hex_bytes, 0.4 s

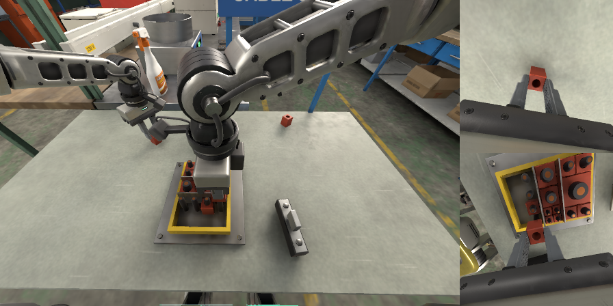R -23 290 165, 0 100 0, 1 0 100, 26. L -269 374 423, 0 100 0, -58 0 -81, 26. Base. Head 0 49. Camera 420, 0 75 66, 100 0 0

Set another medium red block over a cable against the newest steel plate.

80180A880800800800D32800800800800800800D31800800800800800
